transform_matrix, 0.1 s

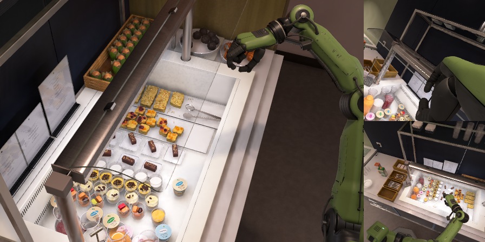R 435 -442 560, 38 31 -87, 79 38 48, 5, tips 17 33 107, 18 62 108, 6 43 74, -10 40 66. Camera 469 440 1283, 8 -67 -73, -98 -17 5
matrix: -0.479 0.791 0.380 0.435 0.872 0.382 0.306 -0.442 0.097 0.478 -0.873 0.560; gripper: 0.005; thumb: 0.017 0.033 0.107; index: 0.018 0.062 0.108; middle: 0.006 0.043 0.074; ring: -0.010 0.040 0.066

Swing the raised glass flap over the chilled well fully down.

matrix: -0.355 0.812 0.463 0.468 0.935 0.294 0.201 -0.451 0.027 0.504 -0.863 0.588; thumb: 0.017 0.032 0.107; middle: 0.006 0.044 0.075
